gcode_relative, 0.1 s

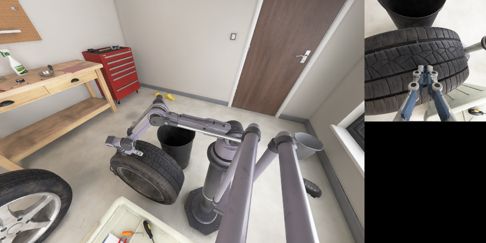R 521 75 682, -21 -43 -88, -96 23 12, 5. Camera 36 403 1396, 33 -69 -64, -90 -43 0

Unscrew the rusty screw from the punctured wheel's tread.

G91 G1 X0.3 Y0.3 Z0.1 A-0.3 B0.1 C3.9 S0.0
